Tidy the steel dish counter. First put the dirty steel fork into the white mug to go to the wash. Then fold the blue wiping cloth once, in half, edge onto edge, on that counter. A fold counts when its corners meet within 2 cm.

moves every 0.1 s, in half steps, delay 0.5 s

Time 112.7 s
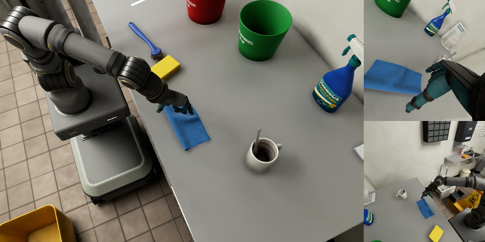C562 R495683352491600501599509494061t513489603i512589604m505537562e401627381

hold
hold
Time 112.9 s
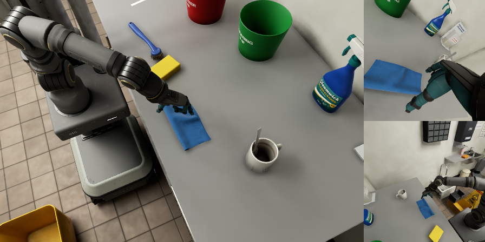C562 R495683352491600501599509494061t513489603i512589604m505537562e401627381

done
